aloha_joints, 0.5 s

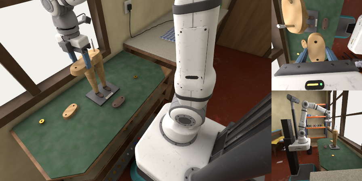R joints -11 8 105 0 67 -89, 499 90 1112, 0 1 -100, -98 -18 -1, 61. Torso joints 481. Base. Camera 48 319 1443, 40 -53 -75, -81 -58 -2
[-0.200, 0.133, 1.833, 0.006, 1.170, -1.554, 0.55, 0.481, 0.000, 0.000, 0.000]

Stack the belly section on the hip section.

[-0.011, 0.243, 1.512, 0.006, 1.382, -1.559, 0.49, 0.481, 0.000, 0.000, 0.000]
